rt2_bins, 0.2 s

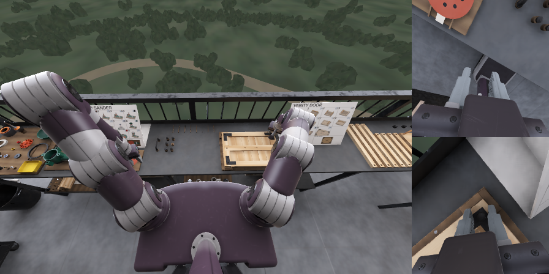R 550 -493 59, 29 -18 -94, -50 -86 1, 27. L 298 357 191, -1 0 -100, 34 -94 0, 34. Base. Camera 12 -2 870, 53 -1 -85, -3 -100 0

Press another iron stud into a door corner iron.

0 128 128 128 128 128 128 182 128 128 128 128 128 128 163 128 128 128
